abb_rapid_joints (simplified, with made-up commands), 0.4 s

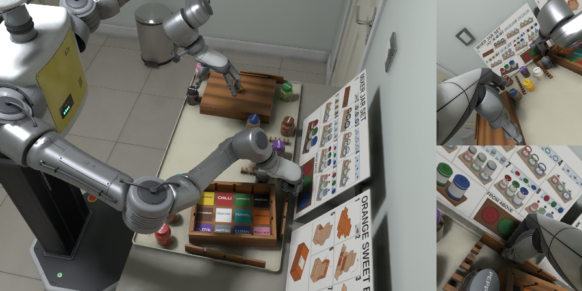R joints 70 32 -81 83 35 -65 83, 782 -60 38, 6 -1 -100, 100 -5 6, 0, tips 17 42 135, 17 61 137, 7 47 80, -11 44 71. L joints 82 69 -68 128 -117 81 -100, 522 169 200, 0 0 -100, -100 0 0, 104, tips 9 10 133, 25 -112 135, 6 -113 135, -11 -113 131. Torso joints 742. Base. Camera 694 -827 1099, -11 64 -76, 99 16 0
T_ROB_R: MoveAbsJ [70.1,31.9,-81.1,82.8,35.4,-65.1,83.4], v10, fine, tool0;
T_ROB_R: g_MoveTo 0.0;
T_ROB_R: Set_thumb [17.0,41.7,135.3];
T_ROB_R: Set_index [17.4,60.9,136.7];
T_ROB_R: Set_middle [6.5,47.0,80.2];
T_ROB_R: Set_ring [-10.7,43.5,71.3];
T_ROB_L: MoveAbsJ [81.5,68.5,-67.6,127.5,-116.9,81.1,-100.3], v10, fine, tool0;
T_ROB_L: g_MoveTo 103.7;
T_ROB_L: Set_thumb [8.8,9.9,133.1];
T_ROB_L: Set_index [24.9,-112.5,134.8];
T_ROB_L: Set_middle [6.5,-112.6,135.3];
T_ROB_L: Set_ring [-11.4,-113.2,131.3];
Set_torso [742.3];
Set_base [0.0,0.0,0.0];

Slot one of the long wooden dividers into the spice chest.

T_ROB_R: MoveAbsJ [70.9,32.4,-81.6,83.5,36.0,-65.3,83.9], v20, fine, tool0;
T_ROB_R: Set_thumb [20.2,70.2,121.3];
T_ROB_R: Set_index [22.5,33.5,122.5];
T_ROB_R: Set_middle [6.5,47.1,75.6];
T_ROB_R: Set_ring [-10.6,43.5,68.3];
T_ROB_L: MoveAbsJ [81.5,68.5,-67.7,127.6,-117.0,81.1,-100.2], v10, fine, tool0;
Set_base [0.1,0.0,0.0];
